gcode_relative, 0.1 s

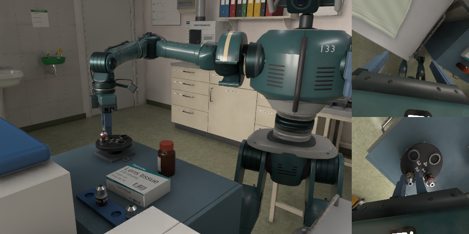R 320 -535 73, 1 0 -100, 68 73 0, 23. L 484 133 284, 0 0 -100, 0 -100 0, 110. Base. Camera 1029 -10 381, -88 -36 -30, -38 92 0

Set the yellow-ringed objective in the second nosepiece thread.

T1 G91 G1 X0.0 Y0.0 Z0.0 A0.1 B-0.2 C-12.8 S18.4
